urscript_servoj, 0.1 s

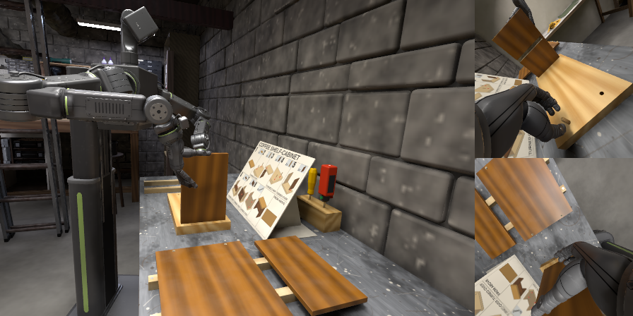R joints 114 114 -122 130 -96 62 -14, 379 -382 230, 77 48 -42, -36 -22 -91, 81, tips 13 -10 103, 18 89 104, 3 90 105, -11 90 102, -24 88 86. L joints 65 39 -107 121 39 -36 25, 342 1 76, 2 -5 -100, -26 96 -5, 23, tips 13 -21 104, 20 -56 105, 5 -57 105, -8 -34 56, -18 -33 50. Torso joints 779. Base. Camera 444 -1114 406, 5 98 -19, 100 -4 5
servoj([1.9926, 1.9815, -2.1221, 2.2674, -1.6824, 1.0752, -0.2515]) # right
rq_move(0) # right
set_thumb([0.013, -0.010, 0.103]) # right
set_index([0.018, 0.089, 0.104]) # right
set_middle([0.003, 0.090, 0.105]) # right
set_ring([-0.011, 0.090, 0.102]) # right
set_little([-0.024, 0.088, 0.086]) # right
servoj([1.1348, 0.6843, -1.8644, 2.1065, 0.6804, -0.6241, 0.4296]) # left
rq_move(183) # left
set_thumb([0.013, -0.021, 0.104]) # left
set_index([0.020, -0.056, 0.105]) # left
set_middle([0.005, -0.057, 0.105]) # left
set_ring([-0.008, -0.034, 0.056]) # left
set_little([-0.018, -0.033, 0.050]) # left
set_torso([0.779])
set_base([0.000, 0.000, 0.0000])

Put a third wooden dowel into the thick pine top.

servoj([1.1506, 0.7194, -1.8808, 2.1109, 0.7030, -0.5950, 0.4006]) # left
rq_move(184) # left
set_thumb([0.013, -0.022, 0.104]) # left
set_little([-0.017, -0.033, 0.050]) # left
set_base([0.000, 0.000, 0.0001])
